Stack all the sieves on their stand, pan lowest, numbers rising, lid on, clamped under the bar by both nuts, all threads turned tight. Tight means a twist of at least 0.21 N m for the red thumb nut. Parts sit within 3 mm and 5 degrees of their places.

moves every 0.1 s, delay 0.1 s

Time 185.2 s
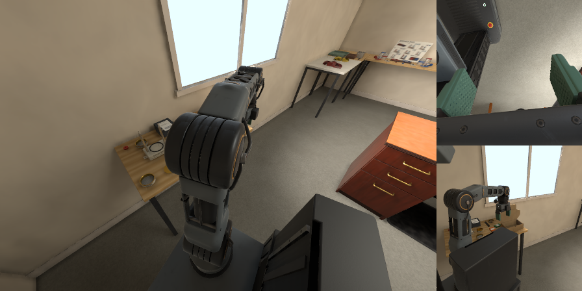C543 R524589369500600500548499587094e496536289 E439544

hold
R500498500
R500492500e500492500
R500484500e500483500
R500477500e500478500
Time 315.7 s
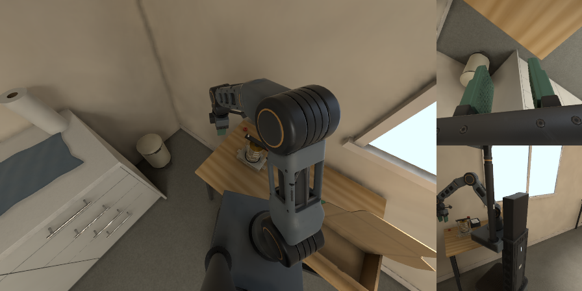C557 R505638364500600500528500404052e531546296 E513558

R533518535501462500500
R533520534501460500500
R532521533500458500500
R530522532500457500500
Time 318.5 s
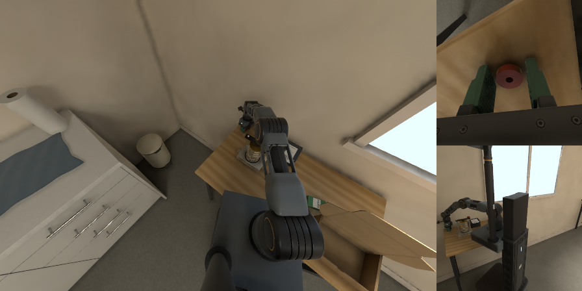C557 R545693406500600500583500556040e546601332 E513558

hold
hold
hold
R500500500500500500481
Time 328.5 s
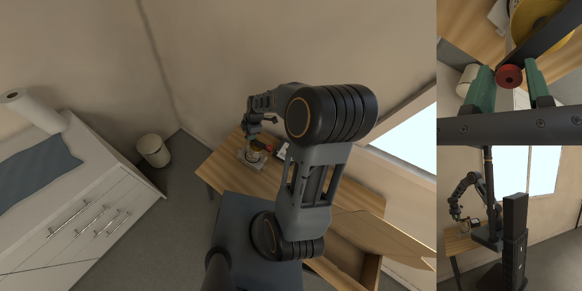C557 R537646360500600500543500410038e543543294 E513558

R500500500500446501500
R500500500500446501500
R500500500500446500500
R500500500500445500500
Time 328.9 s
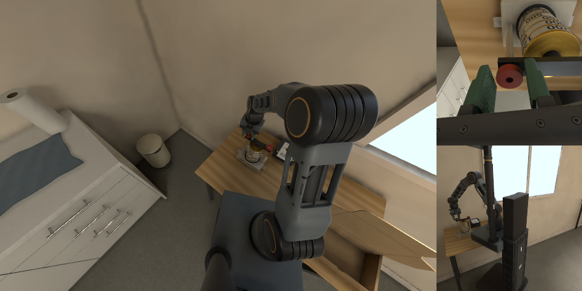C557 R537646360500600500595500470038e543543294 E513558

R500500500500445500500
R501500500500446501500
R500500500500446501500
R500500500500446500500
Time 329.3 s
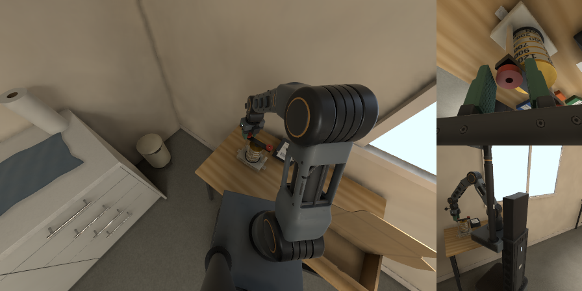C557 R537646360500600500587501549038e543543294 E513558

R500500500501446500500
R500500500500446500500
R500499500500446500500
R500500500500445501500
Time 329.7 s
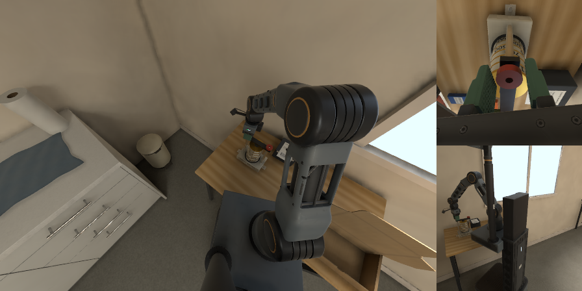C557 R537646360500600500524500597038e543543294 E513558

R500500500500445501500
R500500500500447500500
R500500500501455500500
R500500500500465500500
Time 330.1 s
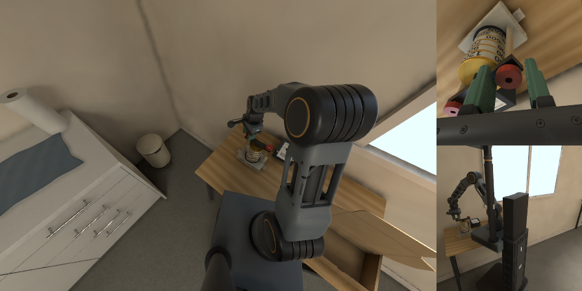C557 R537646360500600500450500586038e543543294 E513558

R501500500500481500500
R500500500500494500500
hold
R500499500500500500475
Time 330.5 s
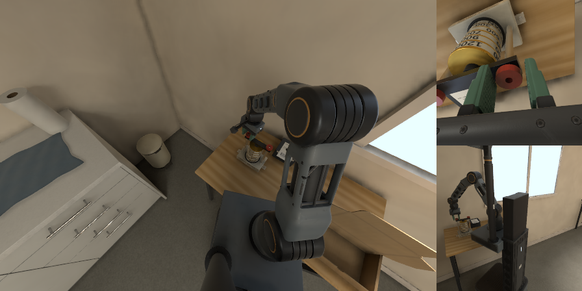C557 R537646360500600500435500576038e543543294 E513558

hold
R500500500
hold
hold
